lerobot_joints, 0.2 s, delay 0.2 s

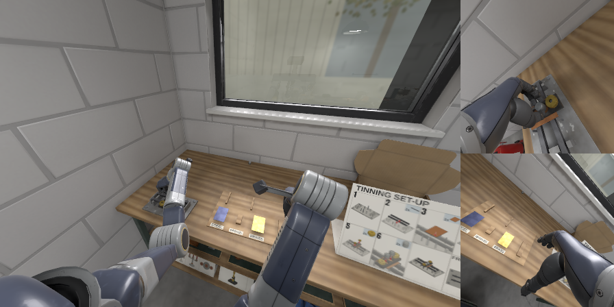R joints -70 65 51 108 -59 -98 -17, 466 -38 277, 0 0 -100, 100 0 0, 96, tips 15 -12 123, 21 106 124, 4 106 125, -13 107 122, -28 104 102. L joints 17 55 12 44 -44 -81 65, 591 524 85, 0 2 -100, -1 -100 -2, 14, tips 15 -32 124, 24 -61 126, 6 -62 125, -10 -42 58, -22 -41 53. Torso joints 636. Base. Camera 120 31 682, 82 27 -51, 31 -95 0
{"right_j1.pos": -69.9, "right_j2.pos": 64.9, "right_j3.pos": 50.6, "right_j4.pos": 108.4, "right_j5.pos": -59.1, "right_j6.pos": -97.7, "right_j7.pos": -16.5, "right_grip.pos": 100, "right_thumb_x.pos": 14.9, "right_thumb_y.pos": -12.0, "right_thumb_z.pos": 123.1, "right_index_x.pos": 21.1, "right_index_y.pos": 105.6, "right_index_z.pos": 124.2, "right_middle_x.pos": 3.9, "right_middle_y.pos": 106.3, "right_middle_z.pos": 125.3, "right_ring_x.pos": -12.5, "right_ring_y.pos": 106.7, "right_ring_z.pos": 121.6, "right_little_x.pos": -28.1, "right_little_y.pos": 104.4, "right_little_z.pos": 102.2, "left_j1.pos": 17.3, "left_j2.pos": 55.4, "left_j3.pos": 11.6, "left_j4.pos": 43.5, "left_j5.pos": -43.6, "left_j6.pos": -80.9, "left_j7.pos": 64.6, "left_grip.pos": 15, "left_thumb_x.pos": 15.1, "left_thumb_y.pos": -32.2, "left_thumb_z.pos": 124.1, "left_index_x.pos": 24.0, "left_index_y.pos": -60.8, "left_index_z.pos": 125.8, "left_middle_x.pos": 6.1, "left_middle_y.pos": -61.9, "left_middle_z.pos": 124.6, "left_ring_x.pos": -9.7, "left_ring_y.pos": -41.7, "left_ring_z.pos": 57.8, "left_little_x.pos": -21.6, "left_little_y.pos": -41.4, "left_little_z.pos": 52.6, "t1.pos": 636.0, "forward.pos": 0.0, "left.pos": 0.0, "turn_left.pos": 0.0}

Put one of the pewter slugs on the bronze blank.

{"right_j1.pos": -69.9, "right_j2.pos": 64.9, "right_j3.pos": 50.6, "right_j4.pos": 108.5, "right_j5.pos": -59.1, "right_j6.pos": -97.7, "right_j7.pos": -16.5, "right_grip.pos": 100, "right_thumb_x.pos": 14.9, "right_thumb_y.pos": -12.0, "right_thumb_z.pos": 123.1, "right_index_x.pos": 21.1, "right_index_y.pos": 105.6, "right_index_z.pos": 124.3, "right_middle_x.pos": 3.9, "right_middle_y.pos": 106.3, "right_middle_z.pos": 125.3, "right_ring_x.pos": -12.6, "right_ring_y.pos": 106.7, "right_ring_z.pos": 121.6, "right_little_x.pos": -28.2, "right_little_y.pos": 104.3, "right_little_z.pos": 102.2, "left_j1.pos": 17.6, "left_j2.pos": 55.2, "left_j3.pos": 11.8, "left_j4.pos": 41.5, "left_j5.pos": -43.4, "left_j6.pos": -79.2, "left_j7.pos": 65.7, "left_grip.pos": 1, "left_thumb_x.pos": 16.1, "left_thumb_y.pos": -39.9, "left_thumb_z.pos": 122.2, "left_index_x.pos": 23.2, "left_index_y.pos": -56.7, "left_index_z.pos": 124.2, "left_middle_x.pos": 6.1, "left_middle_y.pos": -59.1, "left_middle_z.pos": 123.3, "left_ring_x.pos": -9.7, "left_ring_y.pos": -41.8, "left_ring_z.pos": 57.6, "left_little_x.pos": -21.4, "left_little_y.pos": -41.3, "left_little_z.pos": 52.5, "t1.pos": 636.0, "forward.pos": 0.1, "left.pos": 0.0, "turn_left.pos": 0.0}
